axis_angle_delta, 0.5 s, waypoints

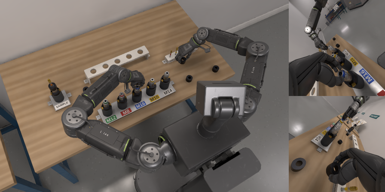R 526 -286 99, 0 0 -100, 16 99 0, 30, tips 12 17 104, 20 60 105, 5 60 105, -8 35 47, -18 35 43. L 463 46 164, 2 0 -100, -1 100 0, 18, tips 12 -22 105, 21 -52 105, 6 -54 105, -8 -36 47, -18 -35 42. Base. Camera -79 367 1284, 38 -26 -89, -48 -87 5

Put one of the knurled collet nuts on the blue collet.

right position: -2.3 12.3 9.6; rotation: -0.01 0.01 1.00 14.6; gripper: 1.6; thumb: 0.1 1.4 -0.3; index: -0.1 -0.8 -0.2; middle: 0.0 -0.7 -0.2; ring: 0.0 0.0 0.0; little: 0.0 0.0 0.0
left position: 2.1 9.2 4.1; rotation: 0.00 0.03 1.00 16.1; gripper: 3.4; thumb: 0.0 0.7 0.0; index: -0.1 -1.1 0.0; middle: 0.0 -1.0 0.0; ring: 0.0 0.3 0.7; little: 0.0 0.2 0.6
base: 0.0 0.0 0.0
